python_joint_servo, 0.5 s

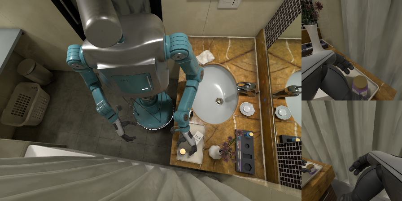R joints -3 16 -26 131 17 -64 57, 362 -33 970, 2 70 -71, 99 -9 -7, 64, tips 15 7 124, 22 86 126, 4 86 125. L joints -3 24 -19 108 -18 -55 106, 470 261 864, 54 -36 -77, -55 -84 0, 71, tips 15 -3 125, 21 -90 126, 4 -88 126. Torso joints 398. Base. Camera 505 188 1880, -34 -12 -93, 2 99 -13
right.servo_j([-0.055, 0.286, -0.457, 2.288, 0.305, -1.125, 0.989])
right.gripper.move(0.064)
right.move_thumb(0.015, 0.007, 0.124)
right.move_index(0.022, 0.086, 0.126)
right.move_middle(0.004, 0.086, 0.125)
left.servo_j([-0.049, 0.411, -0.327, 1.878, -0.319, -0.958, 1.848])
left.gripper.move(0.071)
left.move_thumb(0.015, -0.003, 0.125)
left.move_index(0.021, -0.090, 0.126)
left.move_middle(0.004, -0.088, 0.126)
torso.move(0.398)
base.move(0.000, 0.000, 0.000)

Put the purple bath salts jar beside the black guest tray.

right.move_thumb(0.015, 0.006, 0.124)
right.move_middle(0.004, 0.086, 0.126)
left.servo_j([-0.006, 0.363, -0.350, 1.761, -0.367, -0.898, 1.874])
left.gripper.move(0.059)
left.move_thumb(0.015, -0.008, 0.125)
left.move_index(0.021, -0.084, 0.126)
left.move_middle(0.004, -0.079, 0.126)
